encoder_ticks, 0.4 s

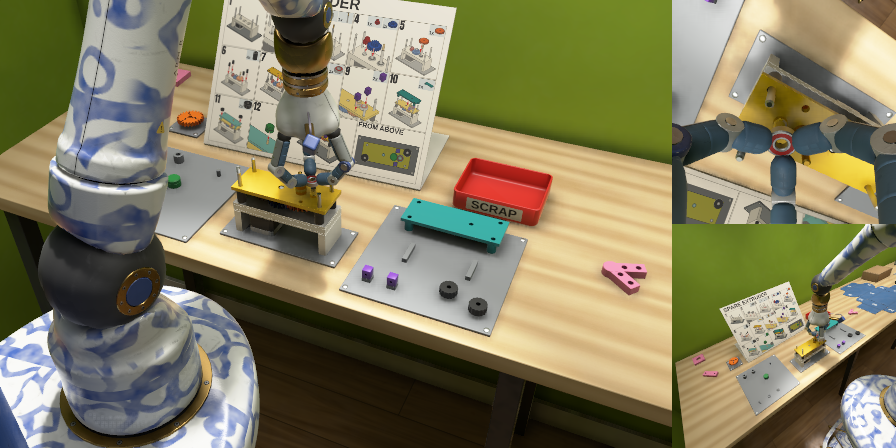R joints 22 19 15 117 -8 45 -85, 451 -61 111, 1 -1 -100, 12 99 -1, 15, tips 0 -18 133, 13 7 133, -12 7 133. Torso joints 503. Base. Camera -343 -363 694, 75 25 -62, 31 -95 -1
2297,2262,2222,3380,1962,2555,1081,15,0,-18,133,13,7,133,-12,7,133,503,0,0,2048

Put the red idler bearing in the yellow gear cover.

2300,2275,2222,3382,1964,2539,1076,0,0,-8,126,0,-1,123,3,0,122,503,0,0,2048
